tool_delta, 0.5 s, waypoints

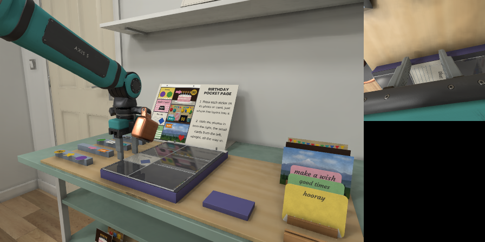R -179 242 693, 0 100 1, 52 -1 86, 56. Camera 288, 0 19 98, 100 0 0

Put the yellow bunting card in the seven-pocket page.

R450494454504483498468
